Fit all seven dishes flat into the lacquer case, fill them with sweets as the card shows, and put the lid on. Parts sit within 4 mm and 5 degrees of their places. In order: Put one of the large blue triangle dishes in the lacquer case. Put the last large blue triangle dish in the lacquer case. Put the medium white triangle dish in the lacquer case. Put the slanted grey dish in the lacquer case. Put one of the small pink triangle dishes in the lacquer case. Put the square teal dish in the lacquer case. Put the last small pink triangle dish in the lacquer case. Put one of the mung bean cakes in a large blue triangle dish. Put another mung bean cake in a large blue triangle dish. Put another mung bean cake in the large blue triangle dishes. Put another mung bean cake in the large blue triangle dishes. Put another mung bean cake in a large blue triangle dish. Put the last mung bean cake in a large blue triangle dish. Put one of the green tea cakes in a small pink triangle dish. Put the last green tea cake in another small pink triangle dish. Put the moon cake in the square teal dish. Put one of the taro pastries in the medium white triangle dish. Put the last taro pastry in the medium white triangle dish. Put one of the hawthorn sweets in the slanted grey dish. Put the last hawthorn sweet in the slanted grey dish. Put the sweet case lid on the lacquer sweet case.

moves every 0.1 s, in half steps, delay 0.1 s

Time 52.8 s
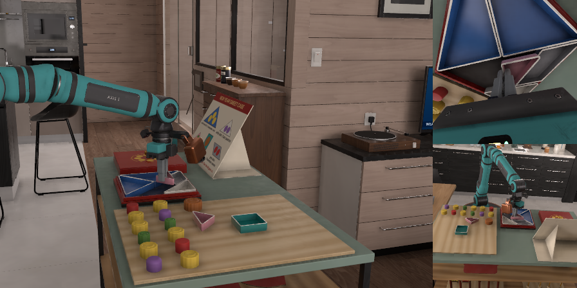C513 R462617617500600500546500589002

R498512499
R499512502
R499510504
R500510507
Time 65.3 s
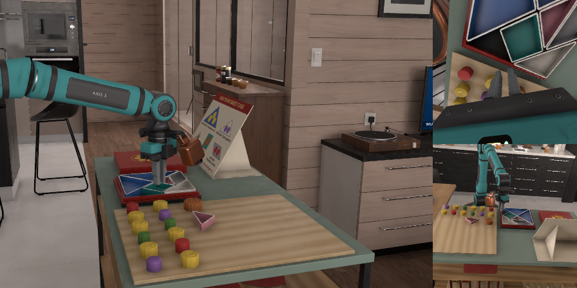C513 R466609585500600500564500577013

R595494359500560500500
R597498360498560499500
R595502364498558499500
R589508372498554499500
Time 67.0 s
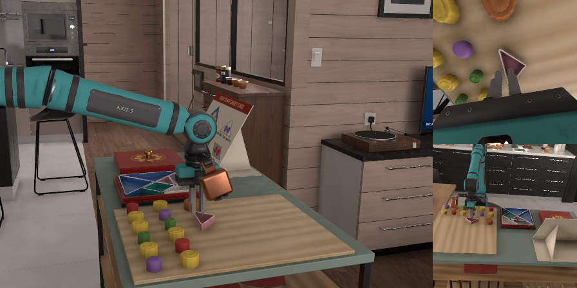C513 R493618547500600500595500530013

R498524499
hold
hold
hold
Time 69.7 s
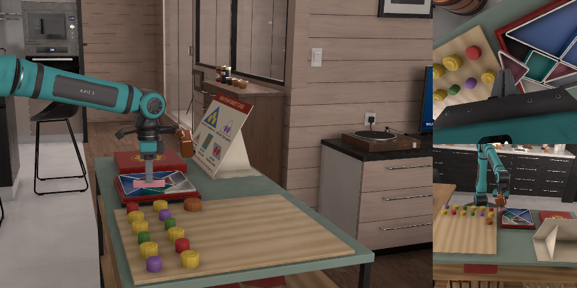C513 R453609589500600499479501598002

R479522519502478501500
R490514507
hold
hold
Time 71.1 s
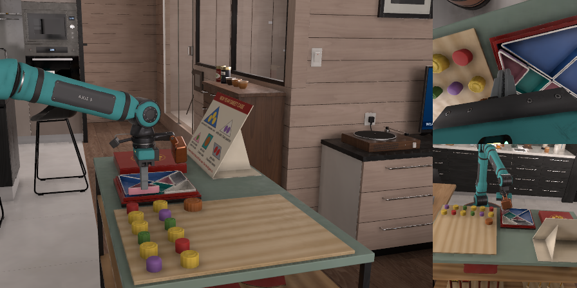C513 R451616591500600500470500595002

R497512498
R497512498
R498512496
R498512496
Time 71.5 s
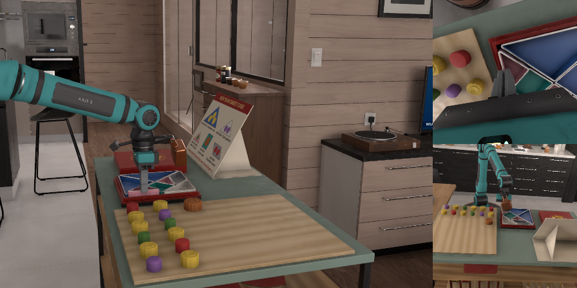C513 R451618591500600500470500595002

R500510497
R498506499
hold
hold
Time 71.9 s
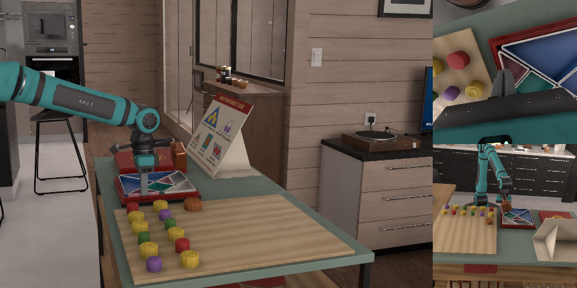C513 R451620591500600500470500595002

R498498499500500500511
hold
hold
hold
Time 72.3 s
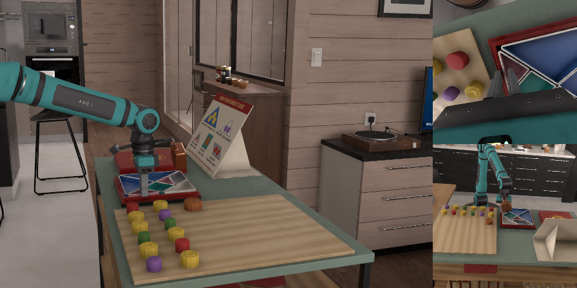C513 R451620591500600500470500595013

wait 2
R500482497
R502464494501498498500
R513438478501484498500
R530426458500466500534
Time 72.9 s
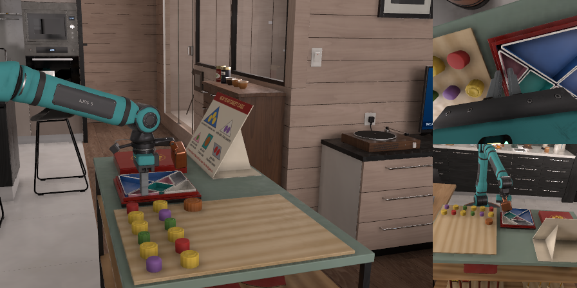C513 R451617591500600500469500595013

R552440434500444500500
R566464417500430500500
R565494419500432500500
R553512429500444500500
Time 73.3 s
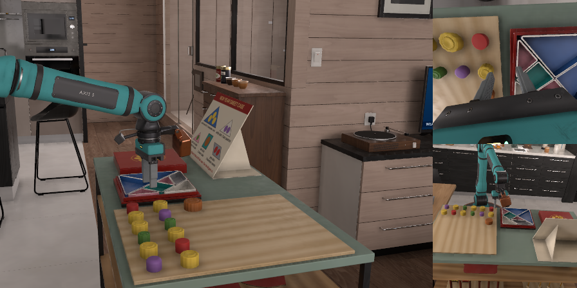C513 R459609581500600500442500582047

R532520454500464500500
R519520474500480500500
R506514487
hold
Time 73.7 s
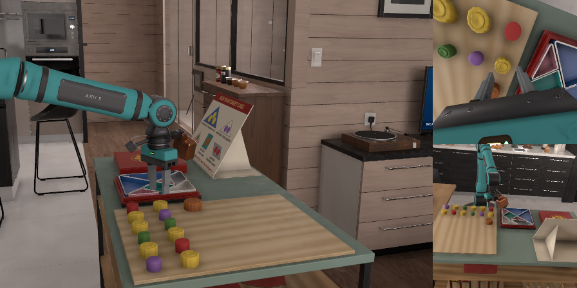C513 R465612574500600500427499568047

hold
R498498499
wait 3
R500506497
R500516497
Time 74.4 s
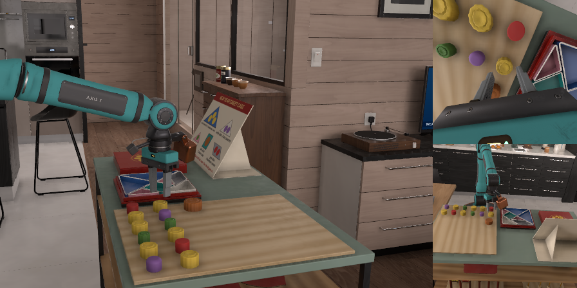C513 R465613574500600500426500568047

R500528497
R498532499
R498528499
R497522498500500500497
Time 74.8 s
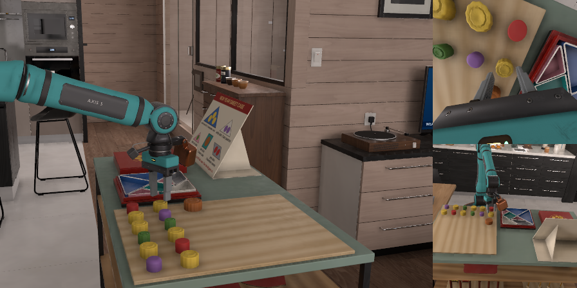C513 R465617574500600500426500568047

R497514498
R498510499501500498497
hold
R500502497500500500497
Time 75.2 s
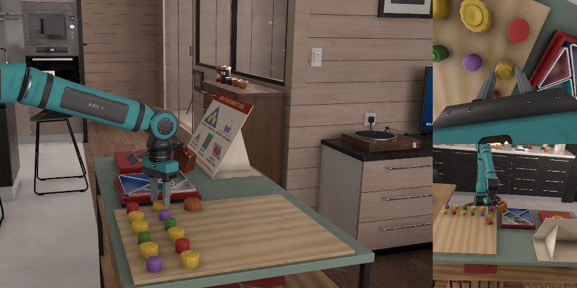C513 R465620574500600500426500568041

hold
hold
R498498499500500500497
hold
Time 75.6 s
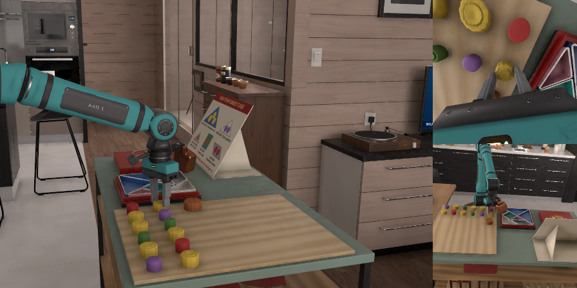C513 R465621573500600500426500568038

hold
hold
R498498499501500498497
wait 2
R497498498500500500500
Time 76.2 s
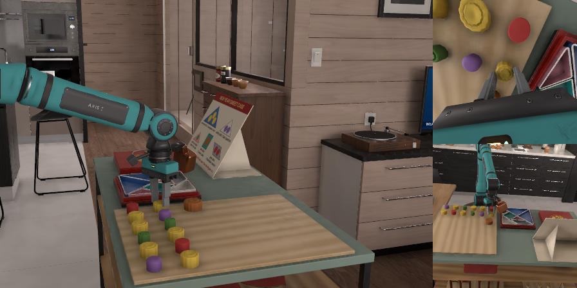C513 R465621574500600500426500568036

hold
R498498499500500500497
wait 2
R500482497
R496462499
R484434516
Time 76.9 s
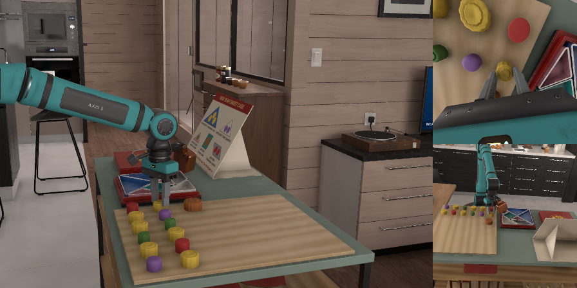C513 R465619574500600500426500568035

R465414539
R437422575
R413444605
R396472625
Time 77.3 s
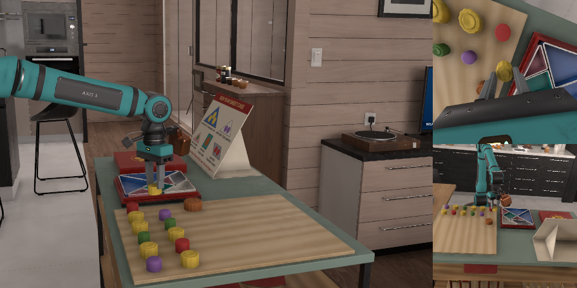C513 R457607583500600500426500568035

R392492627
R407504610
R426512587
R451514556
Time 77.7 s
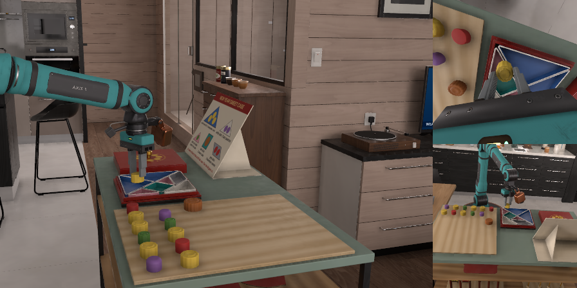C513 R442607602501600500426501568035

R471514531
R486510512
hold
R497500500
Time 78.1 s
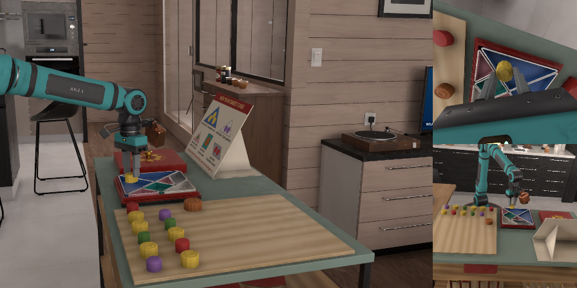C513 R439609606500600500426500568035

hold
hold
R498508499
R498522499
R498536499
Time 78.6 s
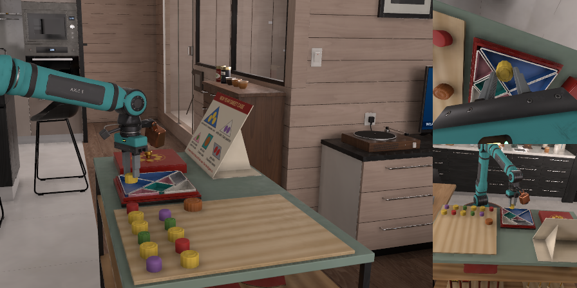C513 R439611606500600500426500568035

R498542499
R500536497
R500530497500500500513
hold
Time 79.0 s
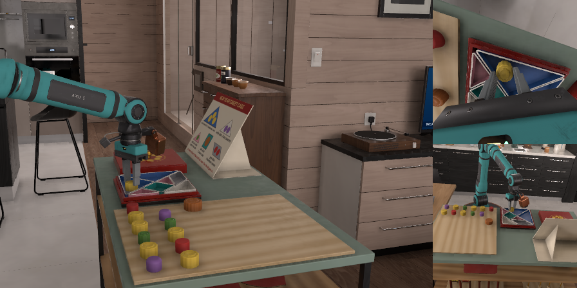C513 R439617606500600500426500568038

hold
R498500499
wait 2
R498482499
R500466493
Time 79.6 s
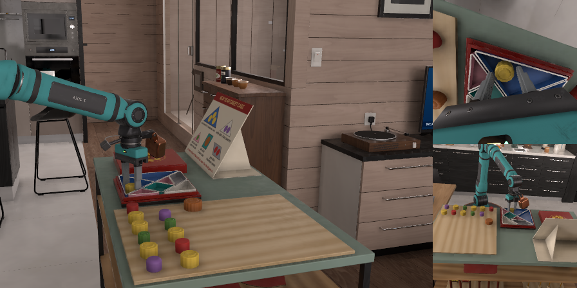C513 R439618606500600500426500568048

R504446466
R513438430
R523448389
R532464356
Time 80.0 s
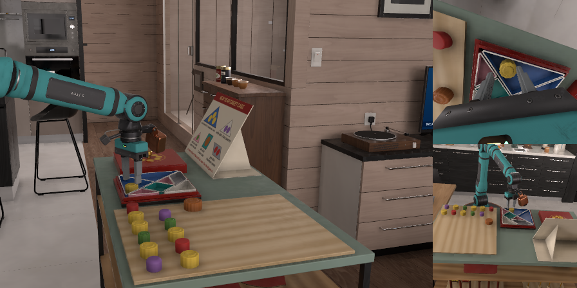C513 R440611601500600500426500568048

R535482336
R537492330
R536500329
R534506338
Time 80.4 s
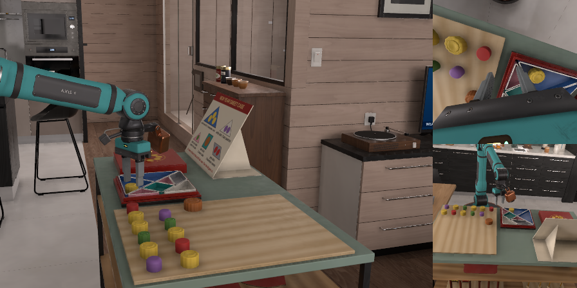C513 R446608575500600501426499568048

R530514362
R522520393
R514524432
R505520462
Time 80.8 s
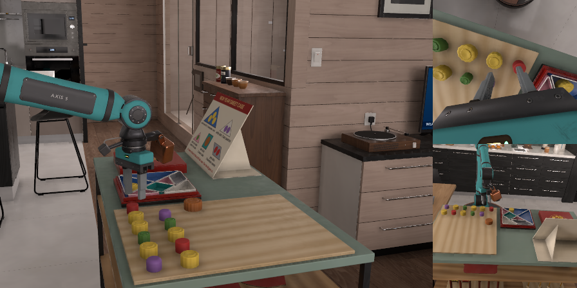C513 R451610554500600501426499568048

R501514481
hold
R500500497
hold
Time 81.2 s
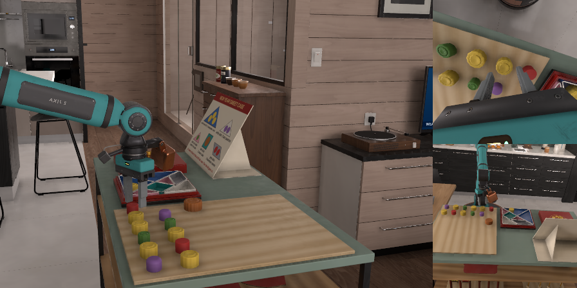C513 R451613551500600500426500568048

hold
hold
hold
R499498502
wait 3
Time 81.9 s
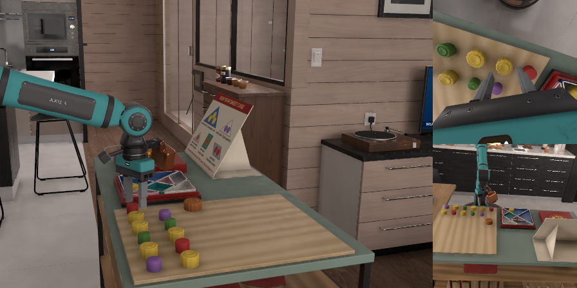C513 R451613551500600500426500568048

hold
R497508498
R497518498
R497528498
R498532499
R498530499
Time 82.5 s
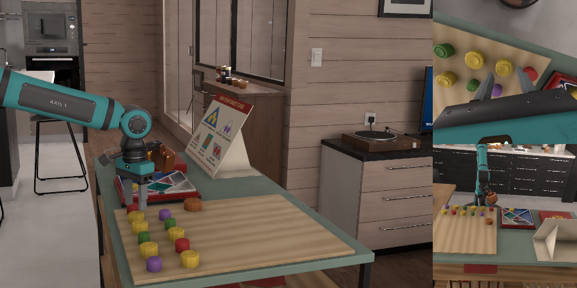C513 R451615551500600500426500568048

R498522499500500500497
R498514499
R498510499500500500497
R498506499
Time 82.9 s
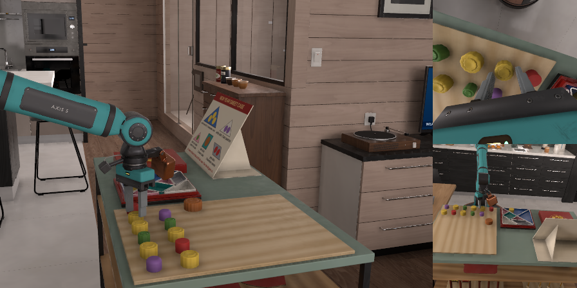C513 R451620551500600500426500568042

R498504499500500500497
hold
R498500499500500500497
hold
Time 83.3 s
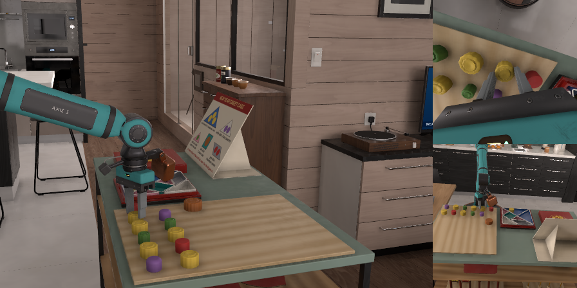C513 R451621551500600500426500568039

hold
hold
R498500499500500500497
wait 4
R498500499500500500497
hold
hold
R498484499
R499466502
R494436518
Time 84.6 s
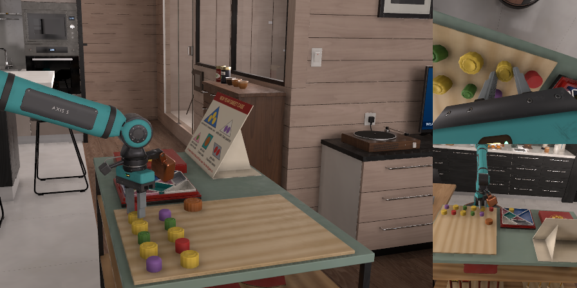C513 R451620551500600500426500568035

R491418543
R486422588
R481442627
R476468655
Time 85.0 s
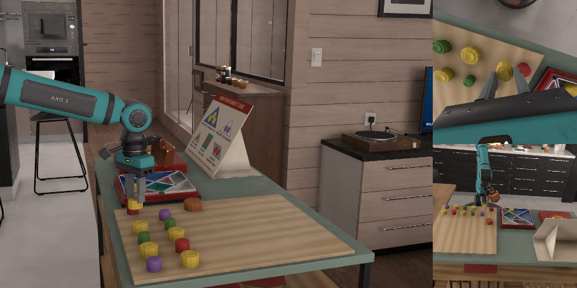C513 R450609559500600500426500568035

R475484666
R474494671
R474498671
R474502668
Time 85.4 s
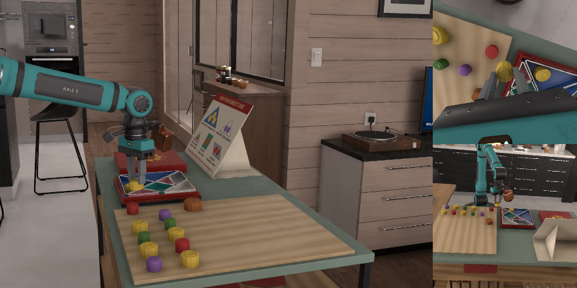C513 R447606586500600499426501568035

R476504657
R479508633
R483512603
R488514565
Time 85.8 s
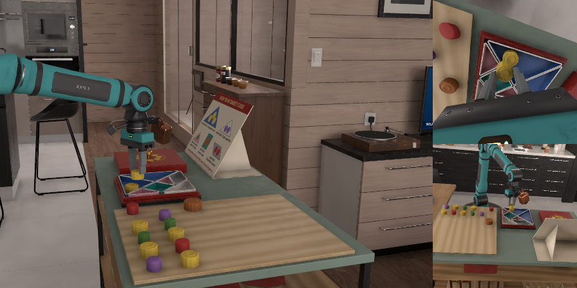C513 R443607610500600499426501568035

R492514536
R497508515
hold
hold
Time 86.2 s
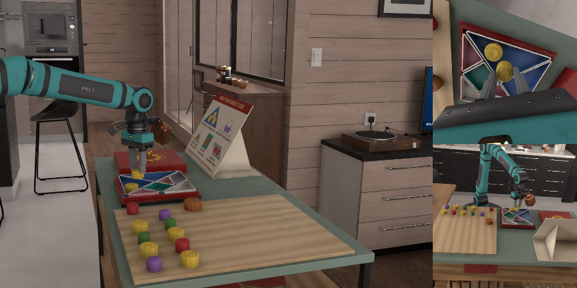C513 R442609617500600499426500568035

R498498499
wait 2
R498510499
R498522499
R498536499
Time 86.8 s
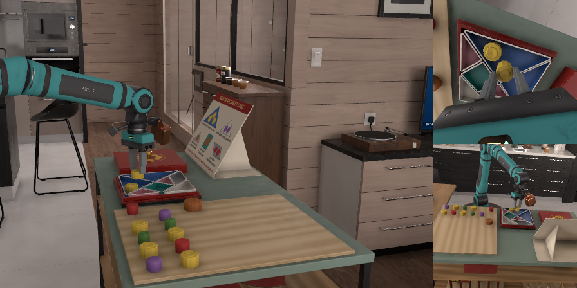C513 R442610617500600500426500568035

R500540497
R500538497
R500528497501500498512
R497516498
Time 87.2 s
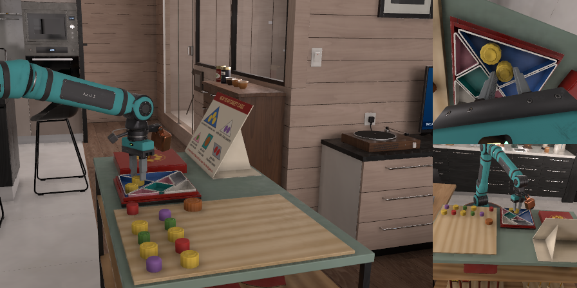C513 R442617617500600500426500568035

hold
hold
R498498499
hold
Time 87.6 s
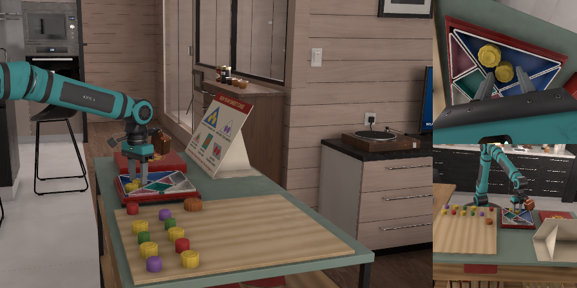C513 R442618617500600500426500568047

hold
R500482497
R500466493500502500500
R504446466500510500500
R510438434500524500500
R517448390500538500500
